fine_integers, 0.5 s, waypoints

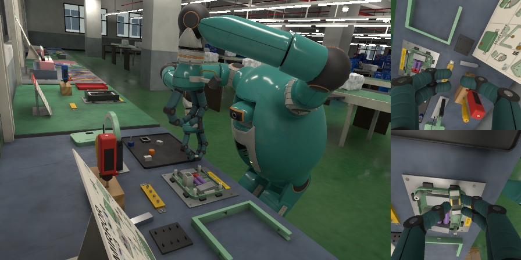R 364 71 76, -6 22 -97, -94 -33 -2, 15, tips 0 -16 145, 12 16 147, -12 16 146. L 511 352 290, 2 0 -100, 86 50 1, 13, tips 0 15 129, 12 -14 131, -12 -14 131. Base. Camera 708 931 483, -35 -88 -31, -94 33 9
36398,7085,7605,-24351,17170,2648,1520,0,-1639,14531,1152,1551,14689,-1151,1633,14629,51105,35152,28963,15606,27108,123,1255,0,1530,12908,1151,-1444,13077,-1152,-1427,13065,0,0,0

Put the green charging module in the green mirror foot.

33380,18091,7337,-22141,18230,4114,51,0,-572,14113,1151,686,14348,-1151,918,14411,51106,35147,28949,15605,27103,113,1248,0,1486,12851,1151,-1472,13093,-1151,-1445,13095,0,7,2
